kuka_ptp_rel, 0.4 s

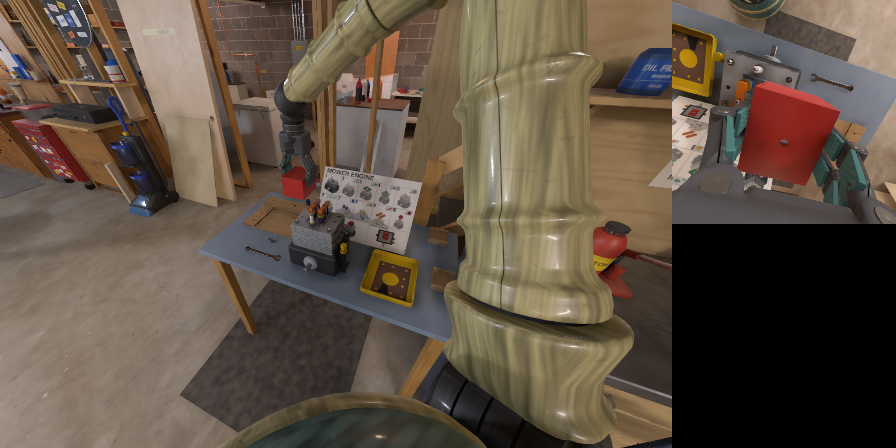R joints 152 18 8 96 -23 -59 66, 764 -304 346, 1 0 -100, 81 58 1, 76. Torso joints 601. Base. Head -32 38. Camera 124 -47 682, 67 -42 -62, -53 -85 0

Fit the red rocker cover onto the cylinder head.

PTP_REL {A1 3.85, A2 3.04, A3 -3.39, A4 6.38, A5 -2.52, A6 2.64, A7 -0.69}
GRIP(70.8)
